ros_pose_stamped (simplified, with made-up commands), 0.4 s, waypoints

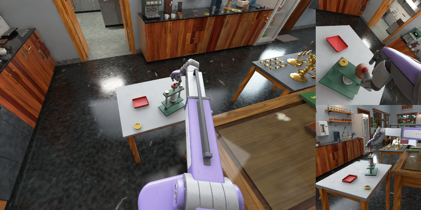R 762 -137 282, -1 0 -100, 93 37 -1, 12, tips 17 26 104, 17 69 105, 7 36 87, -9 31 78, -19 32 71. Base. Head -12 49. Camera 33 154 920, 64 -14 -75, -21 -98 0
pose: {position: {x: 0.7616, y: -0.1374, z: 0.2823}, orientation: {x: -0.559, y: -0.829, z: 0.002, w: 0.002}}
gripper: {position: 0.0116}
thumb: {thumb_x: 0.0171, thumb_y: 0.0261, thumb_z: 0.1039}
index: {index_x: 0.0174, index_y: 0.0694, index_z: 0.1052}
middle: {middle_x: 0.0066, middle_y: 0.0360, middle_z: 0.0869}
ring: {ring_x: -0.0087, ring_y: 0.0314, ring_z: 0.0783}
little: {little_x: -0.0186, little_y: 0.0319, little_z: 0.0708}
base: {forward: 0.0000, left: 0.0000, turn_left: 0.000}
head: {pan: -0.213, tilt: 0.855}

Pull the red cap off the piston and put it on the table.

pose: {position: {x: 0.7618, y: -0.1383, z: 0.2580}, orientation: {x: -0.559, y: -0.829, z: 0.003, w: -0.002}}
gripper: {position: 0.0035}
thumb: {thumb_x: 0.0171, thumb_y: 0.0311, thumb_z: 0.1039}
index: {index_x: 0.0185, index_y: 0.0625, index_z: 0.1043}
middle: {middle_x: 0.0066, middle_y: 0.0360, middle_z: 0.0870}
ring: {ring_x: -0.0095, ring_y: 0.0313, ring_z: 0.0779}
little: {little_x: -0.0182, little_y: 0.0321, little_z: 0.0711}
base: {forward: 0.0001, left: 0.0000, turn_left: 0.000}
